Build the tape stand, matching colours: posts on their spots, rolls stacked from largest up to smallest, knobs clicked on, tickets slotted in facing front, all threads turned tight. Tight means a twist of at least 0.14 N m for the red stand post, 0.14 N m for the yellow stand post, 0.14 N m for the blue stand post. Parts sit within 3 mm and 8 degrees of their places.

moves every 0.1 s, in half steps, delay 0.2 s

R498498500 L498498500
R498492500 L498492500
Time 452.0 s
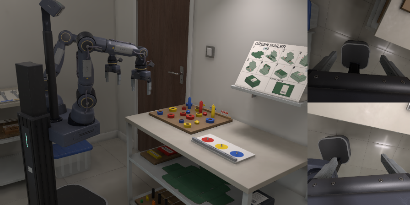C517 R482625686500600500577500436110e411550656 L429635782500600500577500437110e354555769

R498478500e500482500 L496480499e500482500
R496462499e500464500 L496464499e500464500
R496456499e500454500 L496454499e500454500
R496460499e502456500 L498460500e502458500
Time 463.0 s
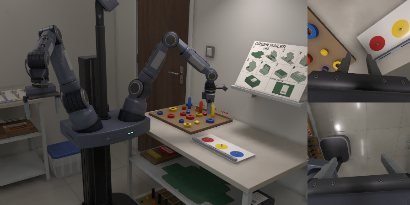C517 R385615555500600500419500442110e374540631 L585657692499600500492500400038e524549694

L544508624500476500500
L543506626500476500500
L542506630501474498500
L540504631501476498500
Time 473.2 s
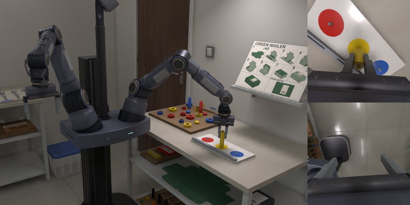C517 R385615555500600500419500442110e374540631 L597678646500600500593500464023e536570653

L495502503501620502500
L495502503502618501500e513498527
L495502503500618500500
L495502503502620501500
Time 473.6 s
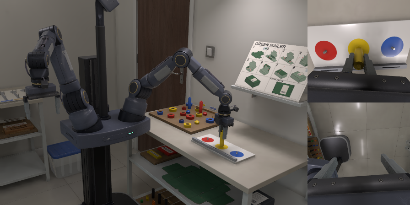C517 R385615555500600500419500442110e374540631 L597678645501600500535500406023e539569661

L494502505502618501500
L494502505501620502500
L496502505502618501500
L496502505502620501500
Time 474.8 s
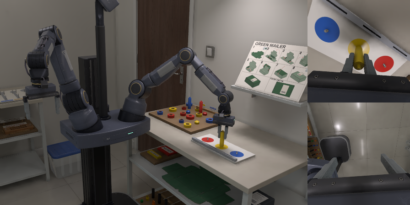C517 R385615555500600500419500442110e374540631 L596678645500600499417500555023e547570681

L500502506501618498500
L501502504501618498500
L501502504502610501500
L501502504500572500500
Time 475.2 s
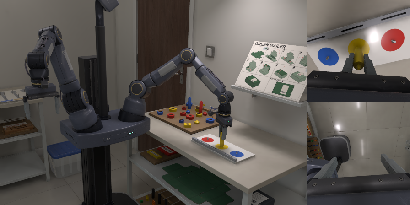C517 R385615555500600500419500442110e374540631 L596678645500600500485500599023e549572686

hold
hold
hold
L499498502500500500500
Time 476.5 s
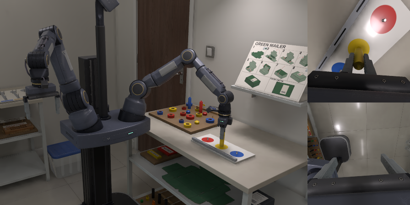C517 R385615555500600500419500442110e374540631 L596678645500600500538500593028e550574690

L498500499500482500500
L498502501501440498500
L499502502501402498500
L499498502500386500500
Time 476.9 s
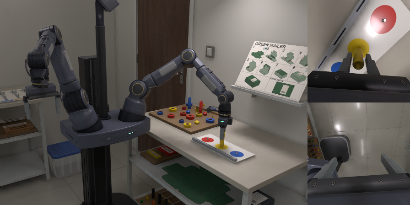C517 R385615555500600500419500442110e374540631 L596678645499600500534500594034e550574689

L500498500500382500500
L498498499500380500500
L498498501500380500500
L498498501500384500500
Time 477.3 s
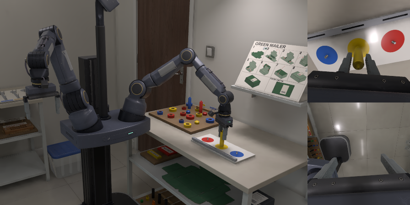C517 R385615555500600500419500442110e374540631 L597678646500600500461500592034e549572685

L499498502500382500500
L499500502500380500500
L499500502500380500500
L498498501500384500500
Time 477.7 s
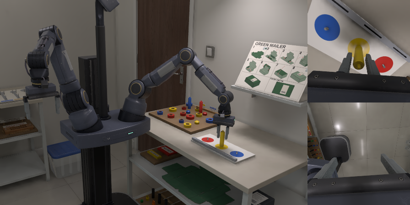C517 R385615555500600500419500442110e374540631 L597678646500600500402500521034e546570678

L498498501500384500500
L498498501500384500500
L498498501500382500500
L498498501500384500500
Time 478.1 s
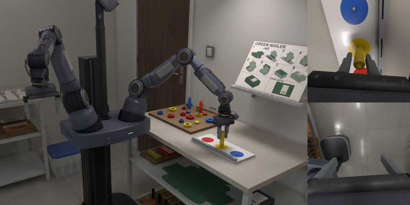C517 R385615555500600500419500442110e374540631 L597678646500600499413500451034e544569673

L498500501500384500500
L498500501500380500500
L498498501502382501500
L498498501500382500500
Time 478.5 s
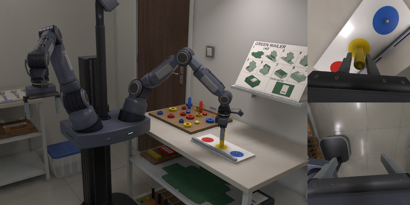C517 R385615555500600500419500442110e374540631 L596678646500600499478499402034e541568667

L498498499501382498500
L499498502501382498500
L498498501500382500500
L499500502500382500500e486514458
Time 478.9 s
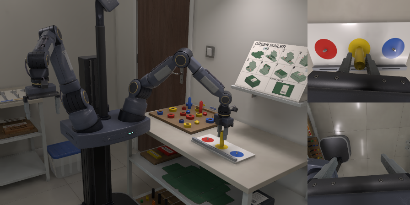C517 R385615555500600500419500442110e374540631 L596678646500600500558500418034e538569660

L498500499500384500500
L498498499500384500500
L498498501500384500500
L499498502501380498500
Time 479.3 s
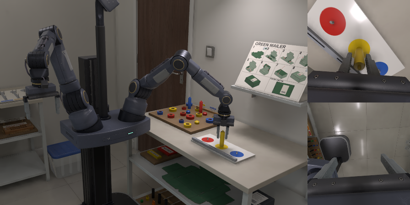C517 R385615555500600500419500442110e374540631 L596678646500600500599500489034e535571651

L500498500501382498500
L498500501500382500500
L499500502500402500500
L499498502500444500500
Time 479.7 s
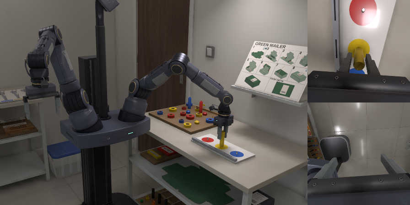C517 R385615555500600500419500442110e374540631 L596678645500600500574500567034e532575644

L500498500501480498500
hold
L498500501500500500485
hold
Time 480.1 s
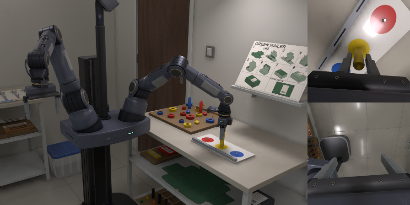C517 R385615555500600500419500442110e374540631 L596678645500600500537500593034e531577640

hold
L499498502
hold
hold
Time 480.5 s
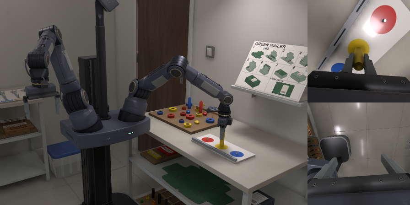C517 R385615555500600500419500442110e374540631 L596678646500600500537500593023e531577640

L500498500500518500494
L499498502500560500500
L499498502500598500500
L498498501500618500500e512484529
L498498501499620502500
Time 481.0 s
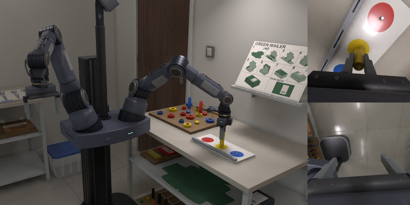C517 R385615555500600500419500442110e374540631 L596678646500600500552500585023e531576642

L498498501499620502500
L498498501499618502500
L498498501499618502500
L496498501499620502500
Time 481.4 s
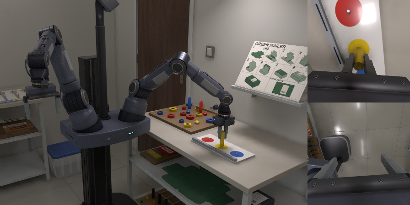C517 R385615555500600500419500442110e374540631 L597678646500600500598500519023e534573649

L496498501499618502500
L496498501499618502500
L496498501501616502500
L495498503501618502500
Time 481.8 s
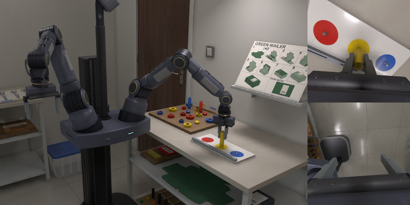C517 R385615555500600500419500442110e374540631 L597678646501600500579499439023e537570656

L495498503501620502500
L495498503501616502500
L495498503501618502500
L494498505501620502500
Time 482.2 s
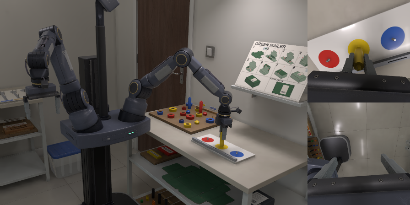C517 R385615555500600500419500442110e374540631 L597678645501600500509500400023e540569664

L494498505502620501500
L496498505502620501500
L496498505502616501500
L496498505502618501500
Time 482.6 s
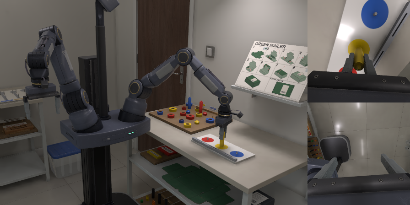C517 R385615555500600500419500442110e374540631 L597679645500600499431500427023e543569671

L498498506502618501500
L498498506502620501500
L498498506502620501500
L498498506502618501500
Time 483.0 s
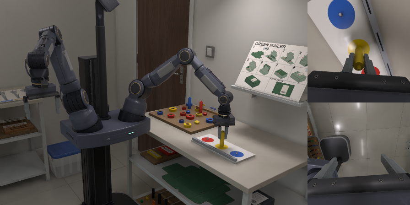C517 R385615555500600500419500442110e374540631 L596679645500600499400500501023e546570677

L500498506502618501500
L500498506500616500500
L501498504501618498500
L501498504501618498500
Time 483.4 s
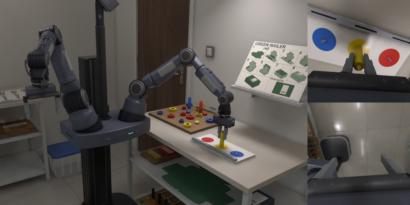C517 R385615555500600500419500442110e374540631 L596679645499600499435500576023e548572683

L501498504500616500500
L501498502501600498500
L501498502501556498500
hold
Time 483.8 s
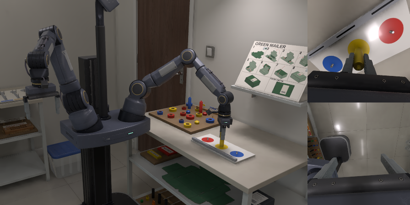C517 R385615555500600500419500442110e374540631 L596679645499600500513500599023e550574689

hold
L501498502501500498511
hold
hold
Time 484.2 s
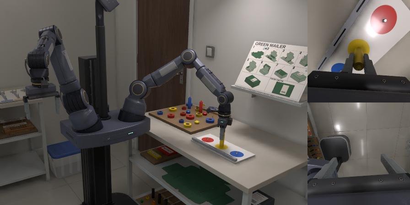C517 R385615555500600500419500442110e374540631 L596679645499600500537500593023e551575690

hold
L498500501500498500500
hold
L498498501500496500500
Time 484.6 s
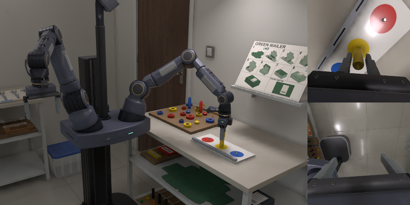C517 R385615555500600500419500442110e374540631 L597679645500600500538500593034e551575690

L499498502500462500500
L499498502500418500500
L498498499500388500500
L498498499501384498500
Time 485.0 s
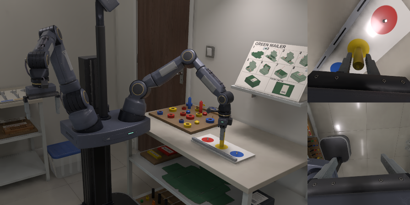C517 R385615555500600500419500442110e374540631 L596679646500600500529500596034e551574690

L498498499501380498500
L499498502500382500500
L499498502500384500500
L499498502500382500500
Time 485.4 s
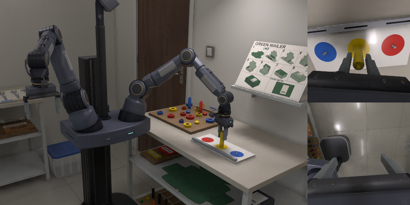C517 R385615555500600500419500442110e374540631 L596679645500600500450500587034e548572684

L498498501500384500500e488490465
L498498501500382500500
L498498501500380500500
L498500501500380500500
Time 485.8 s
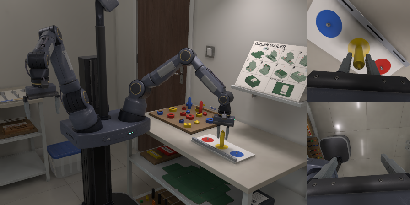C517 R385615555500600500419500442110e374540631 L597679646500600500403500522034e546570679

L499500502500382500500
L498498501500382500500
L498498501501382498500
L498498501500380500500
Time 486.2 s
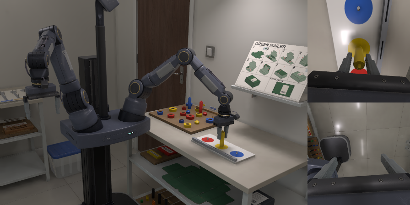C517 R385615555500600500419500442110e374540631 L597679646500600500425499434034e543569671

L498500501500382500500
L499498502500382500500
L498498501500382500500
L498498501500384500500
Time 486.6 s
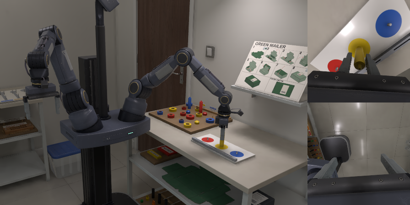C517 R385615555500600500419500442110e374540631 L596679646500600500489500401034e541568666

L498498501500382500500
L498498499500384500500
L498500499501384498500
L498500501501382498500
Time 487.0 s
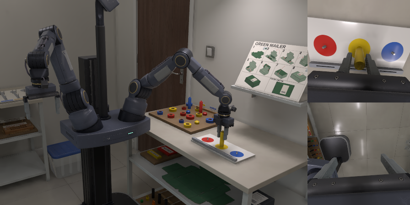C517 R385615555500600500419500442110e374540631 L596679646500600500574500432034e537570657

L498500501500382500500
L499498502500384500500
L500498500500382500500
L499498502500380500500e484524457
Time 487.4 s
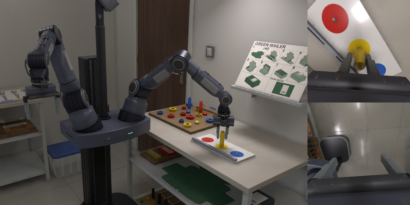C517 R385615555500600500419500442110e374540631 L596679646500600500600500499034e535571651

L500498500500382500500
L498498499501384498500
L498500501501420498500
L498500501500464500500
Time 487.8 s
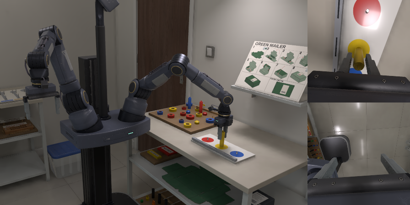C517 R385615555500600500419500442110e374540631 L596679646500600500568500573034e532576643

hold
L499498502500500500485
hold
L499498502
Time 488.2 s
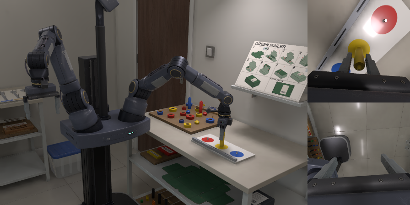C517 R385615555500600500419500442110e374540631 L596679645500600500537500593034e531578640

hold
hold
hold
L498500499500504500500
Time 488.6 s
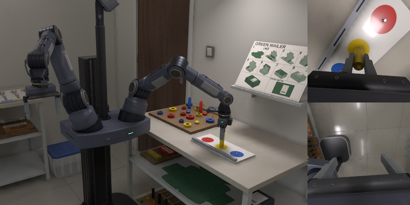C517 R385615555500600500419500442110e374540631 L596679646500600500537500593023e531578640

L498500501500538500494
L498500501500582500500
L498500501500608500500
L498500501500618500500
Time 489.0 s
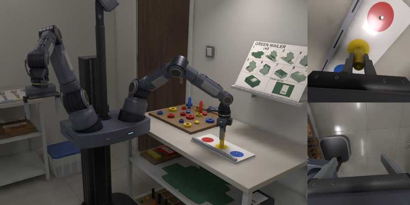C517 R385615555500600500419500442110e374540631 L596679646500600500553500585023e531577641

L498500501499618502500
L498500501499620502500
L498500501499618502500
L496500501499616502500
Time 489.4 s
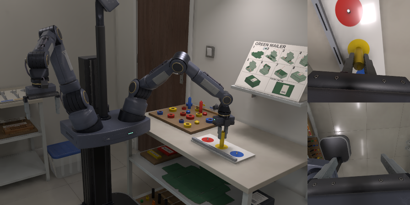C517 R385615555500600500419500442110e374540631 L597679646500600500598500518023e534573648

L496500501499618502500
L496500501499618502500
L496500501501620502500
L495500503501618502500
